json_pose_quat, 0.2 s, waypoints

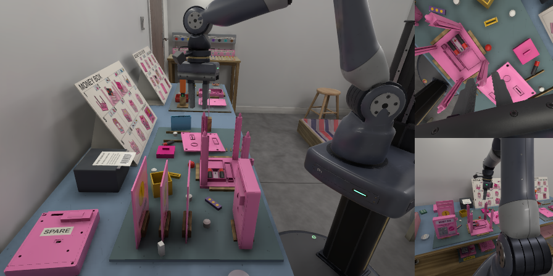R 433 -304 210, 2 9 -100, 65 -76 -5, 28. Base. Camera 797 305 443, -49 -75 -44, -84 53 4
{"arm": {"position": [0.433, -0.304, 0.210], "rotation": [0.036, -0.938, -0.343, -0.026], "gripper": 0.028}, "base": [0.000, 0.000, 0.000]}

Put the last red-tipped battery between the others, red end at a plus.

{"arm": {"position": [0.445, -0.359, 0.200], "rotation": [0.043, -0.961, -0.269, -0.042]}}
